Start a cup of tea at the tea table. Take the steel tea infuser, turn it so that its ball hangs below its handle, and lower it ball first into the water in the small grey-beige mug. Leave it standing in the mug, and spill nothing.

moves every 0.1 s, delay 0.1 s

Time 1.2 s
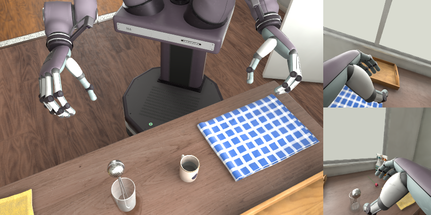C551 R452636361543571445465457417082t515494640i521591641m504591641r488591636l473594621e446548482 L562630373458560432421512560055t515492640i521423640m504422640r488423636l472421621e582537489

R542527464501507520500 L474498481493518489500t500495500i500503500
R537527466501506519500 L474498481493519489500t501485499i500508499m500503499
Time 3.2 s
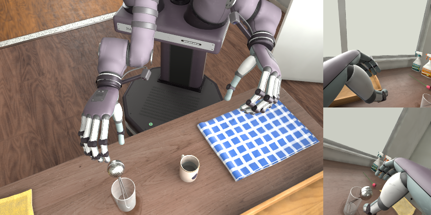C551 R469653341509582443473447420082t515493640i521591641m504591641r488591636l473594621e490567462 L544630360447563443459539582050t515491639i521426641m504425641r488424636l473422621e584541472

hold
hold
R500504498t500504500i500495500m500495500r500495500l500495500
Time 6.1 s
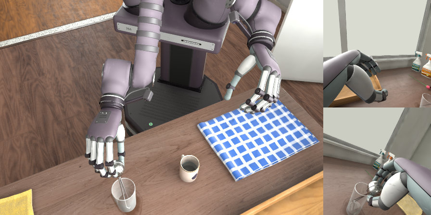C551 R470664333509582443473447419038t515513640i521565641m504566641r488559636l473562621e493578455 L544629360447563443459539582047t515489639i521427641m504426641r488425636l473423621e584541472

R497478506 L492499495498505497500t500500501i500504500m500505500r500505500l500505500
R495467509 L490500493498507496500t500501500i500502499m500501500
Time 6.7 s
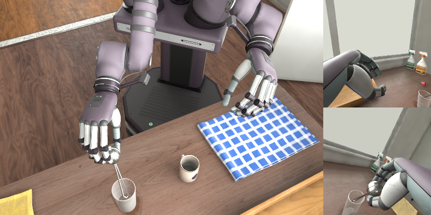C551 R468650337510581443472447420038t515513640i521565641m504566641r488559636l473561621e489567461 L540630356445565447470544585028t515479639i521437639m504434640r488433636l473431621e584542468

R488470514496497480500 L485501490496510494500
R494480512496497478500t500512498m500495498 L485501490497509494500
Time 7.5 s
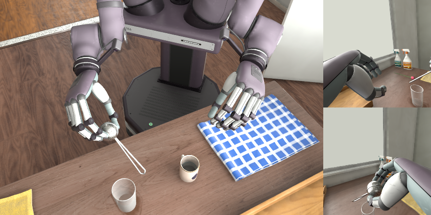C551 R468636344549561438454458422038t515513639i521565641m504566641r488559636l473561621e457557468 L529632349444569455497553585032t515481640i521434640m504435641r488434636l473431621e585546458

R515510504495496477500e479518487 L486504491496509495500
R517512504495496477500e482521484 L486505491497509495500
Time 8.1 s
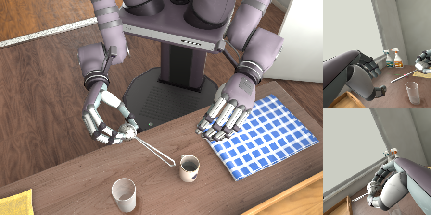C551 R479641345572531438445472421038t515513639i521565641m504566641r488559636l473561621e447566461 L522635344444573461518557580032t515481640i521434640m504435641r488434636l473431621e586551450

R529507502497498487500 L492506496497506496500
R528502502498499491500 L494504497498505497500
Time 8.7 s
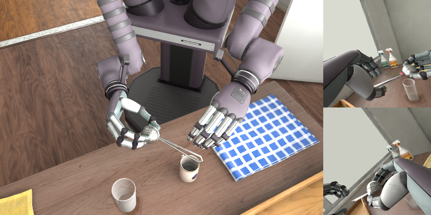C551 R491643346578514439442480421038t515513639i521565641m504566641r488559636l473561621e449572456 L519638341445575463529558576032t515481640i521434640m504435641r488434636l473431621e586554445

hold
Rt502514499
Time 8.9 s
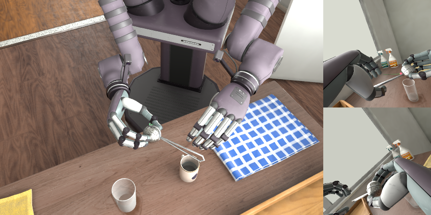C551 R492643345578514439442480421038t515513639i521565641m504566641r488559636l473561621e449572456 L518639341445575463529559575032t515481640i521434640m504435641r488434636l473431621e586555445

hold
Lt500494500i500504501m500506500r500505500l500505500
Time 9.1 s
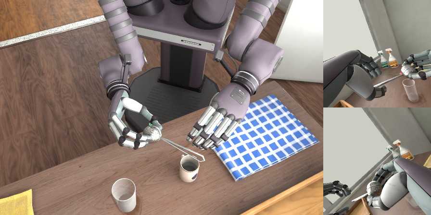C551 R492643345578514439442480421038t515513640i521565641m504566641r488559636l473561621e449572455 L518639341445575463529559575032t515481640i521434640m504435641r488434636l473431621e586555445

L497501500i500504501
L493505497i500505500m500506500r500505500l500505500
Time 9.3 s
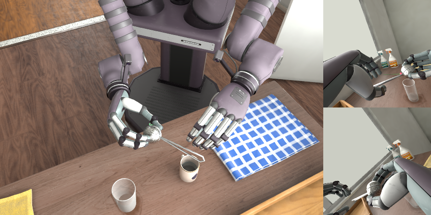C551 R492643345578514439442480421038t516513640i521565641m504566641r488559636l473561621e449572455 L518639341445575463529559575027t515479640i521436641m504438641r488436636l473434621e586555445

L489510494500501499500t500495500i500507500m500506500r500505500l500505500
L486514492499501498500t500496500i500507500m500506500r500505500l500505500
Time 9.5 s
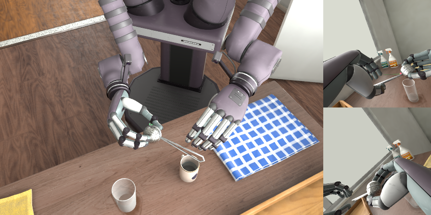C551 R492643345578514439442480421038t516513640i521565641m504566641r488559636l473561621e449572455 L517640340445575463529559575021t515476640i521439641m504441641r488439636l473436621e586555444

L486514493t500495500i500506500m500506500r500505500l500505500
L487512494t500495499i500507499m500506499r500505500l500505500
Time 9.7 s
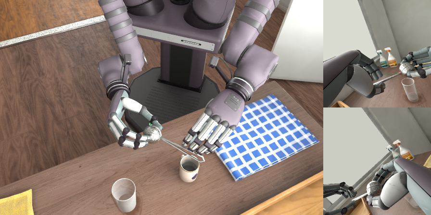C551 R492643345578514439442480421038t516513640i521565641m504566641r488559636l473561621e449572455 L515642339445575464531559575013t515473640i521444641m504445641r488443636l473440621e585557441

L491509496t500495500i500507500m500506500r500505500l500505500
L494505497t500495500i500506500m500505500r500505500l500505500
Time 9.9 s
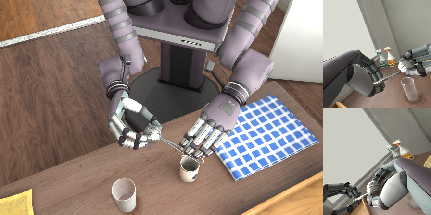C551 R492643345578514439442480421038t516513640i521565641m504566641r488559636l473561621e449572455 L513645337445575463531559575006t515470639i521448641m504449640r488446636l473443621e584558439

L497502499i500505500m500505500r500505500l500505500
Lt500497499i500502499m500501499r500509500l500509500
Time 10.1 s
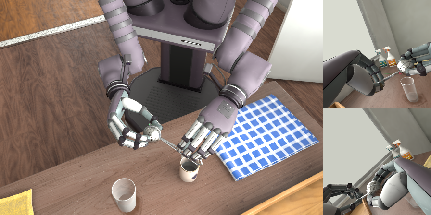C551 R492643345578515439442480421037t516513640i521565641m504566641r488559636l473561621e449572455 L512646337445575463531559575002t515468640i521452641m504451641r488449636l473446621e583559437

Lt500490496i499505497m500502498
Lt501482493i499508495m500504497
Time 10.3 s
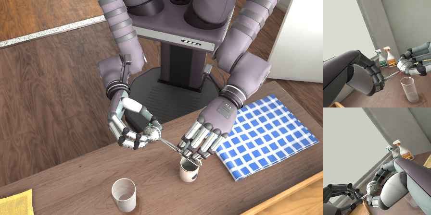C551 R492643345578515439442480421037t516513640i521565641m504566640r488559636l473561621e449572455 L512646337445575463531559575001t515468640i521453641m504452641r487453637l472451621e583560437

Lt502480493i499508496r501504498
Lt501485495i499506498r501505497l500501500
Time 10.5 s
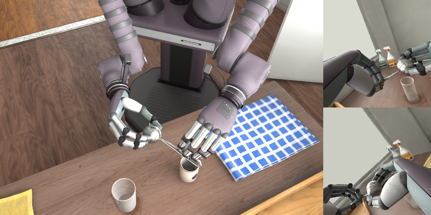C551 R492643345578515439442480421037t516513640i521565641m504566640r488559636l473561621e449572456 L512646337446575463531559575000t515465638i521455639m504453640r487454637l473454621e583560437

Lt501493498i499504499m500502499r501503498
Lt501492497
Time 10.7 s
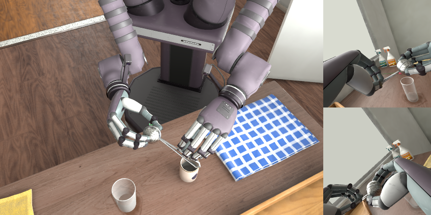C551 R492643345578515439442480421037t516513640i521565641m504566640r488559636l473561621e449572455 L512646337445575463531559575000t515462638i521455640m504454639r487455637l473455621e583560437

Lt502490497i499506497
Lt502489496m500502499
Rt500514498m500495499 Lt502488496i499507496
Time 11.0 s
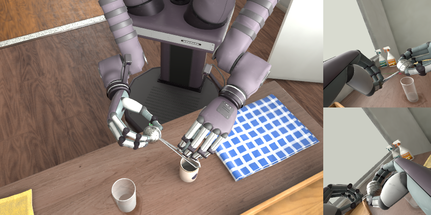C551 R492643345578515439442480421037t516513640i521565641m504566640r488559636l473561621e449572455 L512646337445575463531559575000t514463638i520454640m504455639r488456636l473455621e583560437

Lt502487495i499508496
Lt502489496i500506497m500501499r500500499l500498500
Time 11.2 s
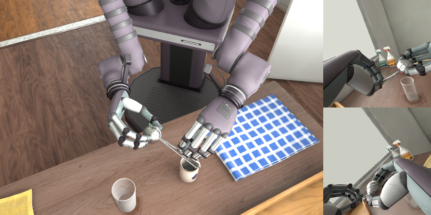C551 R492643345578515439442480421037t515513640i521565641m504566640r488559636l473561621e449572455 L512646337445575463531559575000t514463638i520455640m504455639r488456636l473455621e583560437

Lt502498499i500498499m500495500r500496500l500493500
Lt501509501i500490501m500492500r499489501l500486500
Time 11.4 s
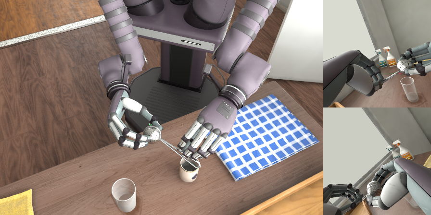C551 R492643345578515439442480421037t515513640i521565641m504566640r488559636l473561621e449572455 L512646337445575463531559575000t514462638i521454640m504454639r488455636l473454621e583560437

Lt501513502i501488501m500492501r500487501l500490500
Lt500512502i500490501m500491502r500491500l500493500
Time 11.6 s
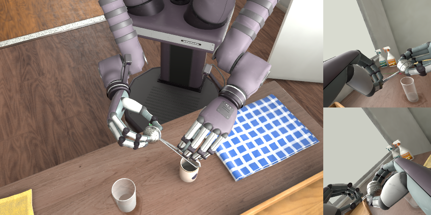C551 R492643345578515439442480421037t515513640i521565641m504566641r488559636l473561621e449572455 L512646337445575463531559575002t515466638i521449640m504449639r487449636l472445621e583560437

Lt500508501r500494499l500495500
Lt500502500
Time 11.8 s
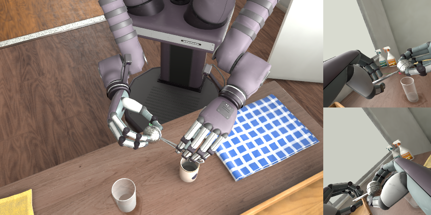C551 R492643345578514439442480421038t515513640i521565641m504566641r488559636l473561621e449572455 L512646337445575463531559575016t515474640i521442640m504444640r487443636l472442621e583560437

Lm500498500r500498500l500497500
hold
hold
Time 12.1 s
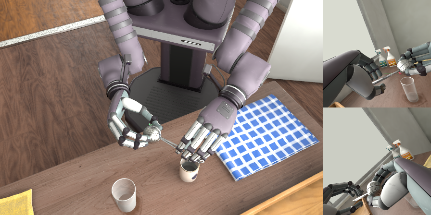C551 R492643345578514439442480421038t515513640i521565641m504566641r488559636l473561621e449572456 L512646337445575463531559575020t515475639i521441640m504441641r487440636l472438621e583560437

L499500501501501501500
L499502500501502503500
L499505499502502507500
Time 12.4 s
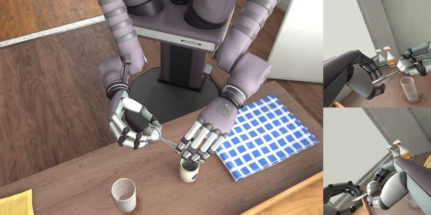C551 R492643345578514439442480421038t515513640i521565641m504566641r488559636l473561621e449572455 L512646337445575464531559575020t515475639i521441640m504441641r487440636l472438621e583560437

L498507498503503510500
L499508497504503510500
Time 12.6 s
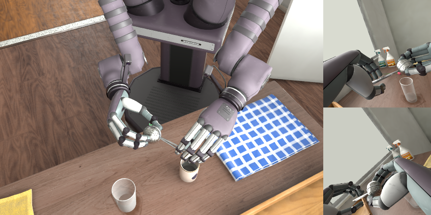C551 R492643345578514439442480421038t515513640i521565641m504566641r488559636l473561621e449572455 L512647336442574465530559575020t515475639i521441640m504441641r487440636l472438621e584561436

L498506498503503509500
L499504499502502506500
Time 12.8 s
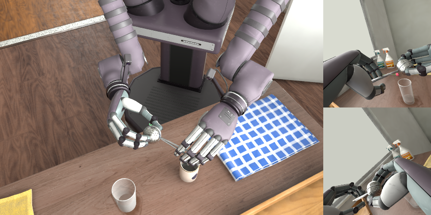C551 R492643345578514439442480421038t515513640i521565641m504566641r488559636l473561621e449572456 L511648336437571468528559576020t515475639i521441640m504441641r487440636l472438621e587565434

hold
hold
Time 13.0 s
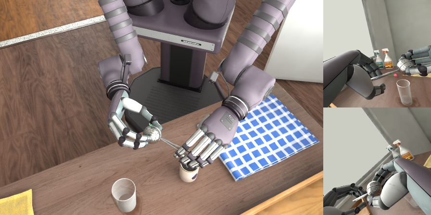C551 R492643345578514439442480421038t515513640i521565641m504566641r488559636l473561621e449572456 L511649335434569470527559576020t515475639i521441640m504441641r487440636l472438621e588567432

hold
hold
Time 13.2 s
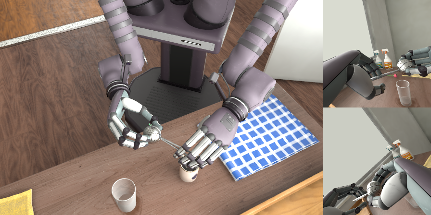C551 R492643345578514439442480421038t515513640i521565641m504566641r488559636l473561621e449572456 L511649335433568471526559577020t515475639i521441640m504441641r487440636l472438621e588567432

L500497502499500498500
L500495503498499496500
Rt502514497i499492497 L500492504496498494500
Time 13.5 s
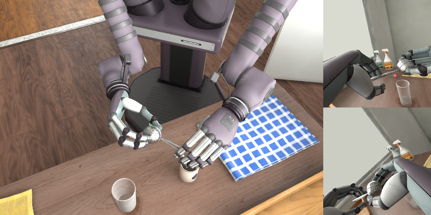C551 R492643345578514439442480421038t515513640i521565641m504566641r488559636l473561621e449572456 L511649335434569470527559576020t515475639i521441640m504441641r487440636l472438621e588567432

L500491504495497493500
L501491504495497493500
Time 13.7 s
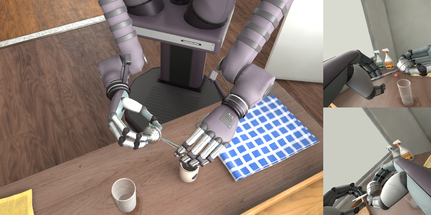C551 R492643345578514439442480421037t515513640i521565641m504566641r488559636l473561621e449572456 L511648336437570468528560575020t515475639i521441640m504441641r487440636l472438621e587566433

L501493503496498494500
Rt501511499i499493498 L500494503498499496500
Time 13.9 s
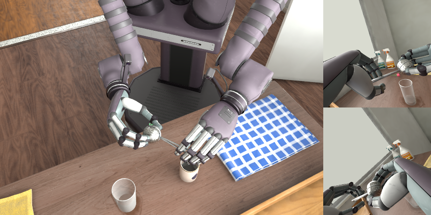C551 R492643345578514439442480421037t516513639i521565640m504566641r488559636l473561621e449572455 L512647336440572464529561574020t515475639i521441640m504441641r487440636l472438621e586563435

Rt500509500i499494499m500495499
hold
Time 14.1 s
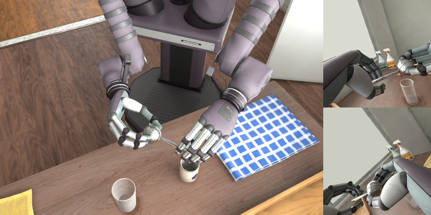C551 R492643345578514439442480421038t516513639i521565640m504566641r488559636l473561621e449572455 L512646336442573463530561574020t515475639i521441640m504441641r487440636l472438621e585562436

Rt500510499
L500499501
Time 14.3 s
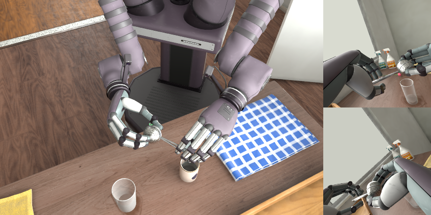C551 R492643345578514439442480421038t516512640i521565641m504566641r488559636l473561621e449572455 L512646336442573463530561574020t515475639i521441640m504441641r487440636l472438621e585561436

hold
Lt500495500i500504500m500505500r500505500l500506500
L500498502
Li500504500m500505500r500505500l500506500
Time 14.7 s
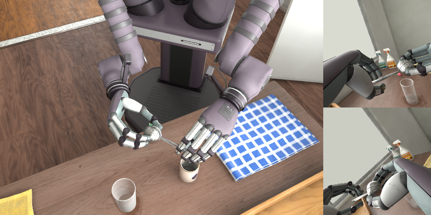C551 R492643345578514439442480421038t516512640i521565641m504566641r488559636l473561621e449572455 L512646336442573463530561574018t515475639i521442640m504442641r487441636l472439621e585561436

Lt500496500i500505500m500505500r500505500l500506500
Lm500505500r500505500l500506500
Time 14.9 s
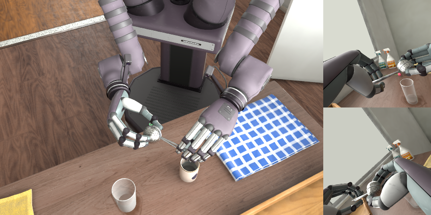C551 R492643345578514439442480421038t516512640i521565641m504566641r488559636l473561621e449572455 L512646336442573463530561574011t515471639i521445640m504446641r487445636l472444621e585561436

Lt500496500i500505500m500505500r500505500l500506500
Lt500496500i500505500m500506500r500505500
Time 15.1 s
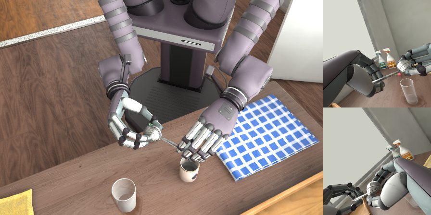C551 R492643345578514439442480421038t516512640i521565641m504566641r488559636l473561621e449572456 L512646337442573463530561574005t515469639i521448641m504449641r487448636l472448621e585561436

Lt500496500i500505500r500504500
Lt500497499i500501499m500501499r500505500l500503500
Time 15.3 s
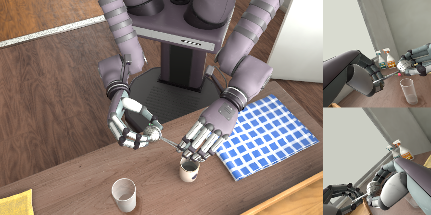C551 R492643345578514439442480421038t516512640i521565641m504566641r488559636l473561621e449572455 L512646337442573463530561574002t515468640i521451641m504451641r487451636l472450621e585561436

Lt501489497i500503498m501502498r501502499
Lt501482494i499506496m501504497r501503499
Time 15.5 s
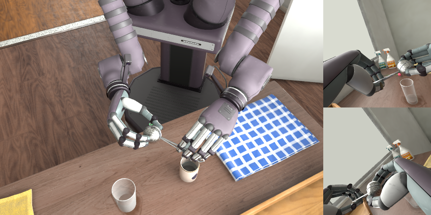C551 R492643345578514439442480421038t516512640i521565641m504566641r488559636l473561621e449572455 L512646337442573464530561574001t515468640i521452640m504452641r487453637l472452621e585561436

Rt499510499m501496498 Lt502480493i499507496m501505497r501504498l500502499
Lt501480493i499509496m500506497r500503498l500503499
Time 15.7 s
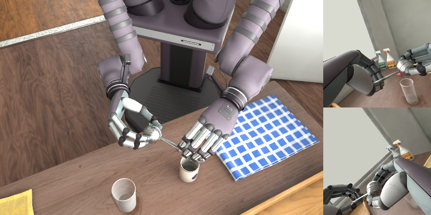C551 R492643345578514439442480421038t516512640i521565641m504566641r488559636l473561621e449572456 L512646337442573464530561574000t515466639i521453640m504452641r487453637l472452621e585561436

Lt501481493i499508497r501504498
hold
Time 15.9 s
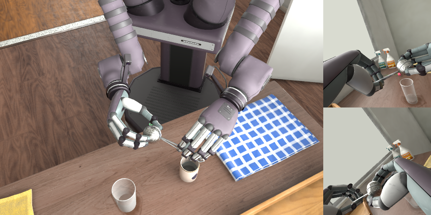C551 R492643345578514439442480421038t515513640i521565641m504566641r488559636l473561621e449572456 L512646337442573464530561573000t515466639i521453639m504452640r487453636l472453621e585561436

Ll501503499
Lr500503498
Rt500508499i500495498
R499499502t500503500i500498500m500498500
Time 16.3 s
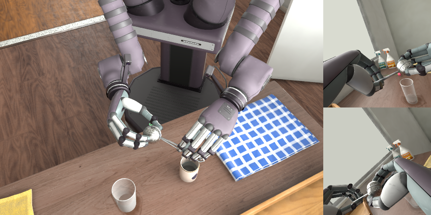C551 R492643345578514439442480421038t515513640i521565641m504567641r488559636l473561621e449572456 L512646337442573464531561573000t515466639i520453640m504453640r487453636l472454621e585561436

R498499503t500499500i500501500m500501500r500501500l500501500
R496499504t500497500i500503500m500503500r500503500l500503500 L500498501499499499500
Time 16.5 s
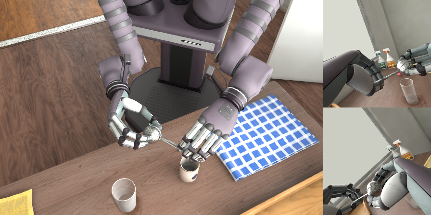C551 R492643345578514439442480421039t515512640i521566641m504567641r488559636l473562621e449572456 L512646337442573464531561573000t515466639i520453640m504453640r487453636l472454621e585561436

R493498507t500495500i499505500m500505500r500506500l500506500 L500498501499499498500
R487497511t500486500i499516499m500514499r500518500l500520500 L501498502498500495500
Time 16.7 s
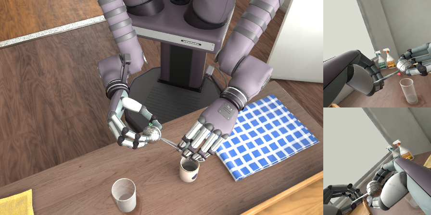C551 R491643346578514439442480421043t515511640i521569642m504569641r488561636l473563621e449572456 L512646337443573463531561573000t515466639i520453640m504453640r487453636l472454621e585561436

R481495517t500489500i499519498m500515499r500523500l500518501 L501498503498501492500
R474493523l500514500 L501497504496501487500
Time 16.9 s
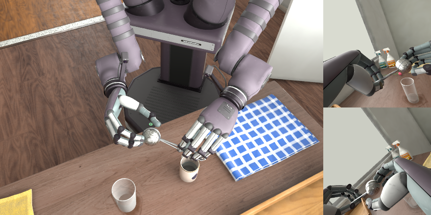C551 R489642348578514439442480421060t515503640i520578641m504577641r488572636l473575621e448571457 L512646337445575462533561572000t516465639i521452640m504453640r487454635l473456620e584561437

R468491529i501504500l500509499e482485518 L501497504495501484500
R465490534i501498501e481483521 L501497505494502481500
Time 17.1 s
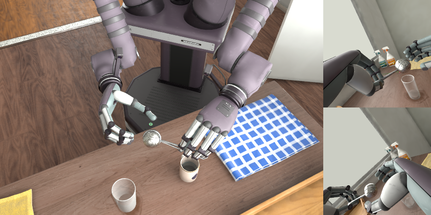C551 R485642352578515439442480421072t514499640i520588640m504585640r488584636l473583621e445569459 L513646337451578461538560571000t516465639i521452640m504453640r487454635l473456620e583559438

R465489537e480482524 L502498505494502479500
R466488539i500498500l500501500e480482526 L502499505494502478500
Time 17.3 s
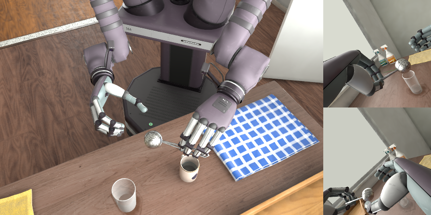C551 R479640357578515439442480421071t514499640i521586641m504585640r488585636l473588620e442566462 L514646337459581459545557568000t516465639i521452640m504453640r487454635l473456620e581557439

R467487539e481482527 L502500505493502478500
R469487538 L502501506493503478500i499509496r501501500
